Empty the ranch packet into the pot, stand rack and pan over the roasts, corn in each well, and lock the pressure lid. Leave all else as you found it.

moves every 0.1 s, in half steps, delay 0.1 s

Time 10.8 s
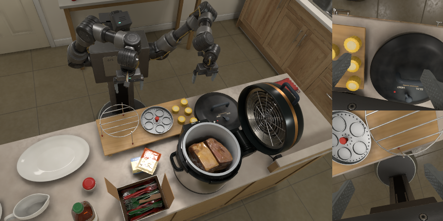C555 R477735438500600500403500475110e429683483 L579756480500600500597500525110e574688543

hold
R500498500 L500498500
R500492500e500492500 L500492500e500492500
R500484500e498482499 L500484500e500484500
R499474502e498474499 L497474501e502474501
R497468501e499468497 L497468501e502468501
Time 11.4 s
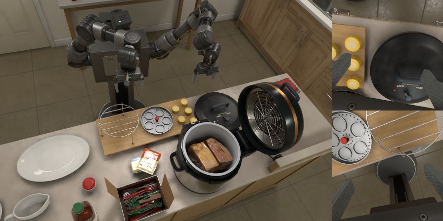C555 R477733438500600500403500475110e429682484 L580754480500600500597500525110e573686543

R498460499e500460500 L500460500e500460500
R500454500e502458504 L500454500e498456499
R500446500e507456511 L500446500e494452499
R500448500e506456509 L500448500e494452499
R499454502e504458505 L499454502e497456501
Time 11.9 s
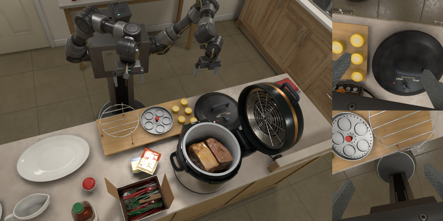C555 R477721438500600500403500475110e430671485 L580742480500600500597500525110e573676543

R500456500e502458501 L500456500e500458500
R501456498e500458500 L500456500e500456500
R500458500e500458500 L500458500e500456500
R499460502e499458497 L500460500e500458500
R498458499e500458500 L500456500e500458500
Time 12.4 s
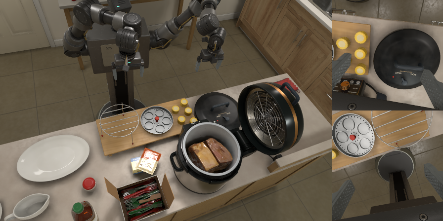C555 R477709438500600500403500475110e430660485 L580730480500600500597500525110e572664543

R498458499e500458500 L498458499e500458500
R500460500e498458499 L498460499e502460501
R500460500e498458496 L499460502e502460501
R500456500e500458500 L499456502e500458500
R500456500e502458501 L500456500e500456500
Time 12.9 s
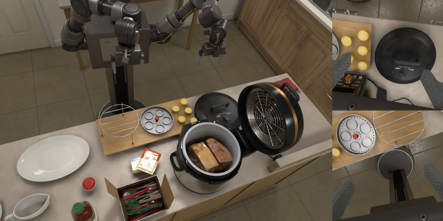C555 R477699438500600500403500475110e430649485 L579719480500600500597500525110e572653543

R499458502e499458497 L500460500e500458500
R498456499e498456499 L500458500e500456500
R498458499e498456499 L500458500e502458501
R500456500e500456500 L498454499e500456500
R500456500e502456501 L500454500e500456500
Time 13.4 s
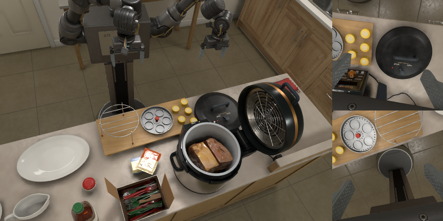C555 R477687438500600500403500475110e430638485 L580708480500600500597500525110e572642543

R500458500e500458500 L499458502e500458500
R499458502e500458500 L499458502e500458500
R499458502e500458500 L500458500e500458500
R500458500e500458500 L498456499e500458500
R500460500e499458497 L498460499e503460499
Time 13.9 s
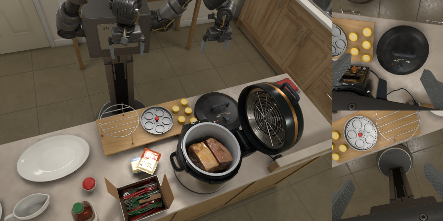C555 R477676438500600500403500475110e430627485 L580697480500600500597500525110e572631543

R498456499e500456500 L500456500e500456500
R498456499e500456500 L500456500e500456500
R500454500e502456501 L500454500e500456500
R499456502e500456500 L499456502e500456500
R499458502e497456498 L499460502e502458501
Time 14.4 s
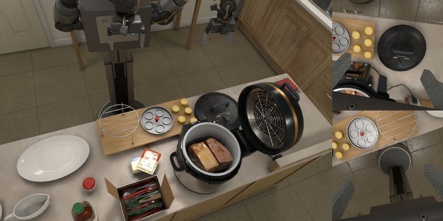C555 R477665438500600500403500475110e430615485 L580685480500600500597500525110e572620543

R500464500e494458491 L500464500e504460500
R500472500e491460488 L498470499e509466501
R500480500e494472491 L498480499e504476500
R498488499e498486496 L500488500e502488501
hold
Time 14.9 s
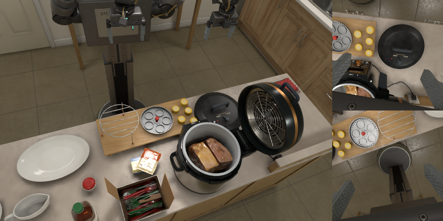C555 R477657438500600500403500475110e429605483 L579678480500600500597500525110e574610543

L500498500
hold
hold
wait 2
L502498501496502502500
L504496500492506505500
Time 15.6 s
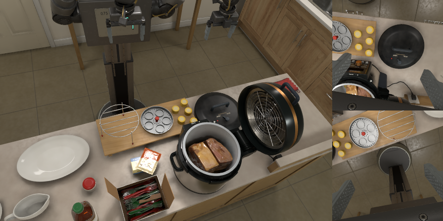C555 R477657438500600500403500475110e429605483 L579678480500600500597500525110e574610543

L508496502489510507500e513510529
L509496505486512508500e515512537
L510496506482512510500e521520546
L510494503478516513500e527528552
L509494501476520513500e532534555
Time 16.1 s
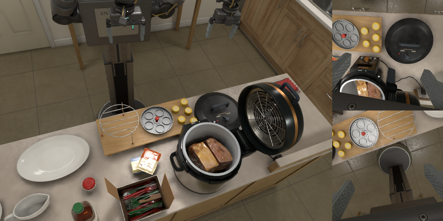C555 R477657438500600500403500475110e429605483 L581677481493599490598509516110e578613551

L507494500471524513500e535542558
L505494496467526513500e537552562
L501494494463528515500e540562562
L499490490458532515500e541570560
L494488487452536513500e542580554
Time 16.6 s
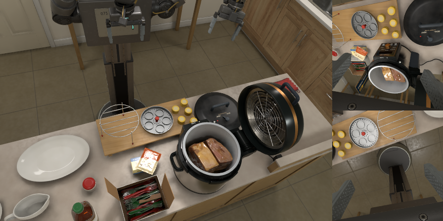C555 R477657438500600500403500475110e429605483 L583675480476591466597522490110e587625567

L485484482449538511500e544590547
L477478477444540511500e544598536
L470474472441542509500e543604521
L462470470439544508500e544608505
L453470469437544508500e542614488
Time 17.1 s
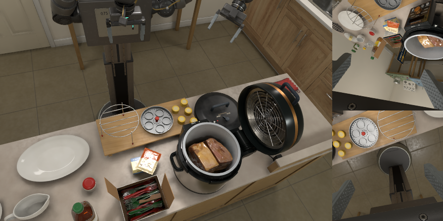C555 R477657438500600500403500475110e429605484 L579671475451565442584516447110e598649577

L446476470439544508500e542618469
L434488467444544508500
L422506462453544512500
L412524456468544514500e525602401
L407540449486542515500e519590376
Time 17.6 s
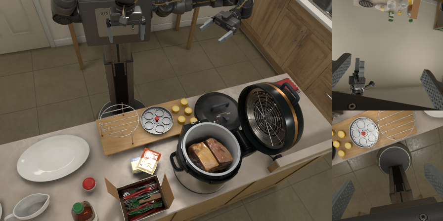C555 R477657438500600500403500475110e429605483 L563667467423528443555485418110e608677568

L403552439502538515500e507572364
L400560430520534514500e493546360
L398562425533528511500e483530354
L394562420545524506500e469512350
L393566419554518500500e460496350
